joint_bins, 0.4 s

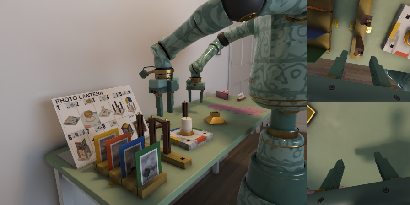R joints 77 56 -113 97 91 -64 -10, 400 -326 86, 1 1 -100, 97 -23 0, 62. L joints 88 48 -108 90 111 -81 35, 483 296 191, 0 -1 -100, -51 -86 1, 45. Torso joints 450. Base. Camera 347 1006 394, 24 -94 -23, -97 -23 -5

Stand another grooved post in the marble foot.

128 128 128 128 128 128 128 145 111 121 128 114 115 144 122 105 128 128 128 128
